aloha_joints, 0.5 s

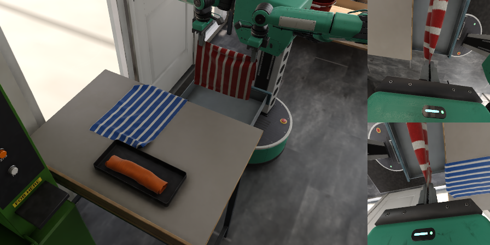R joints 113 41 -86 116 -67 99 -19, 464 -146 1075, 2 0 -100, 99 11 2, 3. L joints 130 35 -103 119 -58 85 -6, 433 107 1078, 1 0 -100, -99 -11 -1, 3. Torso joints 538. Base. Camera 1532 536 1941, -54 -39 -75, -59 81 0
[2.262, 0.617, -1.800, 2.072, -1.011, 1.477, -0.101, 0.02, 1.969, 0.714, -1.507, 2.028, -1.176, 1.720, -0.325, 0.02, 0.538, 0.000, 0.000, 0.000]

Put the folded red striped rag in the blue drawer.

[2.202, 0.595, -1.831, 2.243, -1.014, 1.339, 0.044, 0.00, 1.894, 0.793, -1.542, 2.228, -1.165, 1.652, -0.223, 0.00, 0.538, 0.000, 0.000, 0.000]
